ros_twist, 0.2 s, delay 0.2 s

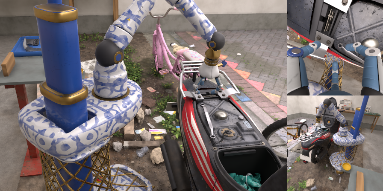R 408 -257 97, 13 13 -98, -71 -68 -18, 69, tips 0 -50 147, 33 19 141, -33 19 141. Base. Camera -671 -775 705, 68 55 -49, 64 -76 3

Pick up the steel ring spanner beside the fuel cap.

twist: {linear: {x: -0.050, y: -0.053, z: -0.032}, angular: {x: 0.13, y: -0.13, z: -0.03}}
gripper: {position: 0.038}
thumb: {thumb_x: 0.000, thumb_y: 0.040, thumb_z: -0.042}
index: {index_x: -0.012, index_y: -0.007, index_z: 0.000}
middle: {middle_x: 0.012, middle_y: -0.007, middle_z: 0.000}
cmd_vel: {linear: {x: 0.000, y: 0.000}, angular: {z: 0.00}}
